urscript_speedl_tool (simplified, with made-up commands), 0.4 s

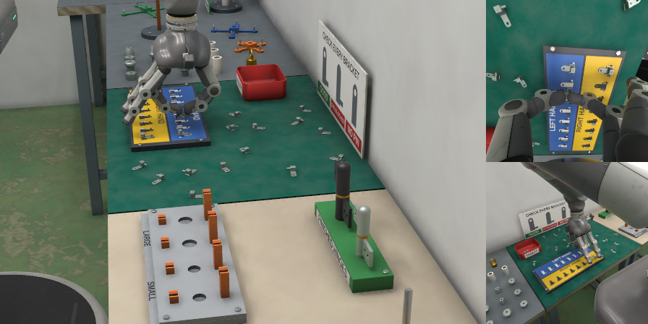R -134 621 1527, -4 100 0, -99 -4 -16, 1, tips 0 -14 158, 30 111 168, 0 10 160, -30 112 167. Camera 1446, -1 43 90, 100 2 0

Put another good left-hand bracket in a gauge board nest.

speedl(in_tool([0.005, 0.021, 0.005, 0.00, 0.00, 0.01]), a=5)
rq_move(255)
set_thumb([0.000, 0.000, 0.000])
set_index([0.000, 0.000, 0.000])
set_middle([0.000, 0.000, 0.000])
set_ring([0.000, -0.002, 0.000])
